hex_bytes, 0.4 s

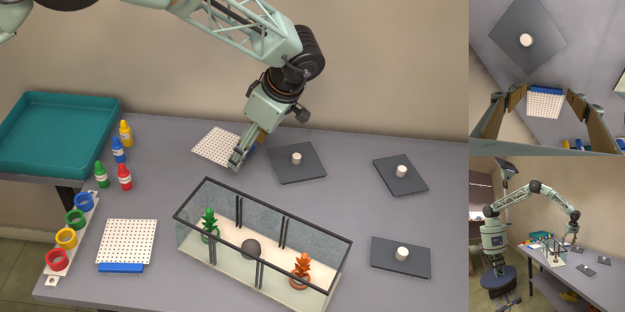R 35 813 809, -27 95 17, -55 -1 -84, 110. Base. Camera 1653, 0 72 69, 100 0 0

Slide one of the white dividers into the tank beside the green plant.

8337FE8908008008005F6800800800
